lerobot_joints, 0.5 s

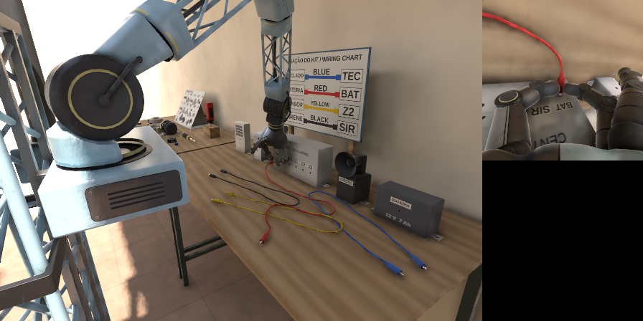R joints -11 52 21 105 -7 9 -71, 678 395 48, 15 35 -92, -20 93 32, 4, tips 0 -17 159, 30 105 171, 0 10 160, -30 107 170. Torso joints 630. Camera 78 -540 451, 41 85 -34, 89 -45 -5
{"j1.pos": -10.9, "j2.pos": 52.0, "j3.pos": 21.4, "j4.pos": 104.7, "j5.pos": -7.0, "j6.pos": 8.9, "j7.pos": -71.4, "grip.pos": 3, "thumb_x.pos": 0.0, "thumb_y.pos": -17.4, "thumb_z.pos": 159.4, "index_x.pos": 30.3, "index_y.pos": 105.4, "index_z.pos": 171.0, "middle_x.pos": 0.0, "middle_y.pos": 10.3, "middle_z.pos": 159.7, "ring_x.pos": -30.3, "ring_y.pos": 106.6, "ring_z.pos": 170.2, "t1.pos": 629.8}

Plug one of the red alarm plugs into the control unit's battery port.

{"j1.pos": -14.0, "j2.pos": 49.7, "j3.pos": 19.6, "j4.pos": 107.6, "j5.pos": -16.4, "j6.pos": 13.9, "j7.pos": -80.9, "grip.pos": 0, "thumb_x.pos": 0.0, "thumb_y.pos": -2.3, "thumb_z.pos": 149.9, "index_x.pos": 30.3, "index_y.pos": 102.9, "index_z.pos": 172.3, "middle_x.pos": 0.0, "middle_y.pos": -9.0, "middle_z.pos": 146.7, "ring_x.pos": -30.3, "ring_y.pos": 102.3, "ring_z.pos": 172.6, "t1.pos": 629.5}
